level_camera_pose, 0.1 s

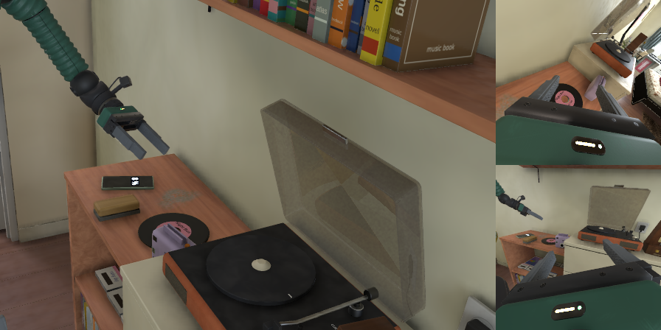R -339 607 655, 68 7 73, 70 -33 -63, 110. L -181 627 1290, 74 41 -53, -47 -23 -85, 86. Base. Camera 1626, 4 45 89, 100 -9 0
R415652414568507573570467437110 L455657573574541447453477415086 B500500500

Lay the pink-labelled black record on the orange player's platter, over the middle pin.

L456662574577550461466480408084
